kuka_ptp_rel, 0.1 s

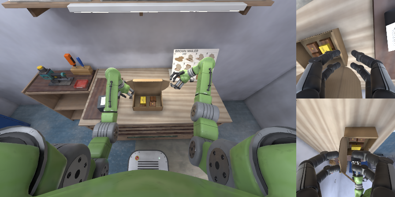R joints 16 17 56 31 91 -132 -136, 613 -179 205, 11 65 -76, -99 5 -11, 28, tips 19 -22 130, 18 22 130, -18 22 130, -18 -22 130. L joints 0 -6 60 59 59 -133 -55, 548 157 136, 14 -17 -98, 30 94 -13, 26, tips 19 21 147, 18 -21 146, -18 -21 146, -18 21 146. Torso joints 739. Base. Head 0 57. Camera 99 0 778, 55 0 -84, 0 -100 0

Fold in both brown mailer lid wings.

R: PTP_REL {A1 0.16, A2 3.48, A3 -2.42, A4 -3.26, A5 -0.26, A6 0.71, A7 -1.52}
R: GRIP(28.0)
L: PTP_REL {A1 2.17, A2 -0.65, A3 -0.39, A4 2.75, A5 1.78, A6 0.12, A7 -6.98}
L: GRIP(26.6)
SET_torso({t1 -1.4})
